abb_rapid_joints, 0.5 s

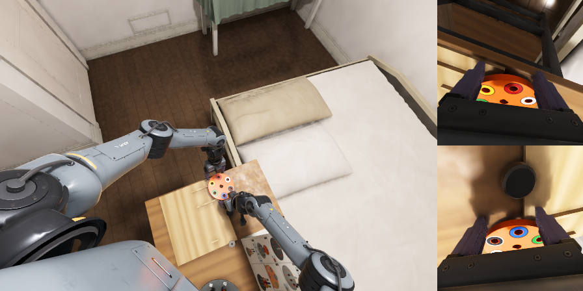R joints 39 6 -106 57 -31 -16 67, 305 50 25, -4 32 -95, -89 42 18, 80. L joints 41 18 -88 41 -56 -6 -6, 367 189 26, -25 -15 -95, 90 -41 -17, 80. Torso joints 747. Base. Camera 204 34 1014, 29 22 -93, 61 -79 0
T_ROB_R: MoveAbsJ [39.4,5.5,-105.9,57.0,-31.4,-15.6,67.2], vmax, fine, tool0;
T_ROB_R: g_MoveTo 80.0;
T_ROB_L: MoveAbsJ [41.1,18.1,-88.0,41.2,-56.4,-5.5,-6.5], vmax, fine, tool0;
T_ROB_L: g_MoveTo 79.9;
Set_torso [746.8];
Set_base [0.0,0.0,0.0];

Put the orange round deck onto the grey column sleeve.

T_ROB_R: MoveAbsJ [39.2,4.7,-105.8,55.8,-31.3,-15.4,66.9], vmax, fine, tool0;
T_ROB_L: MoveAbsJ [40.9,17.7,-88.1,40.7,-56.1,-5.5,-6.5], vmax, fine, tool0;
Set_base [-0.3,-0.1,0.0];
